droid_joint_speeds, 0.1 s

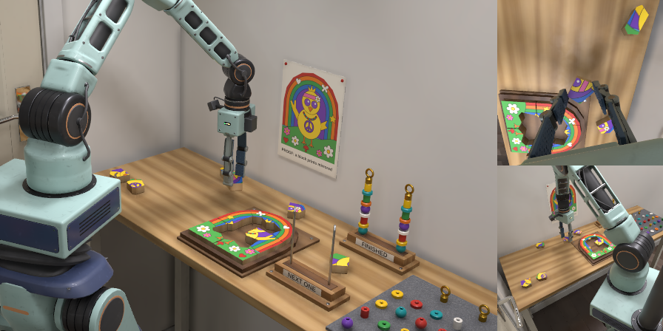R joints 4 41 -30 103 29 44 48, 477 -221 96, 1 0 -100, 99 -12 1, 53. Torso joints 383. Base. Camera -1116 -807 848, 87 30 -39, 34 -94 4

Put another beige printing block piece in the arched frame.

[0.53, -0.12, 0.11, 0.17, -0.07, -0.12, -0.84, 0.65, 0.000, 0.000, 0.000, 0.00]
